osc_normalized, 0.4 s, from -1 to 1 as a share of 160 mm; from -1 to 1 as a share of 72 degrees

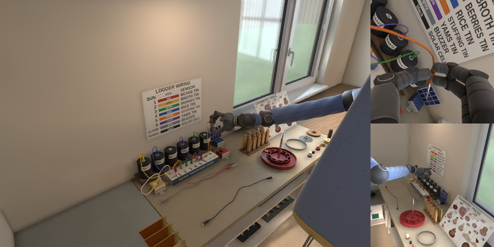R 928 -139 266, 88 27 -38, 47 -45 76, 1, tips 0 -14 159, 15 10 159, -15 11 161. Base. Camera -91 650 937, 76 -45 -46, -52 -85 -3

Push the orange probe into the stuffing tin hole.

[0.451, -0.164, 0.057, 0.561, 0.047, -0.064, 1.00, 0.000, 0.000, 0.000, 0.000, -0.008, -0.007, 0.000, -0.006, -0.003, 0.000, 0.000, 0.000]
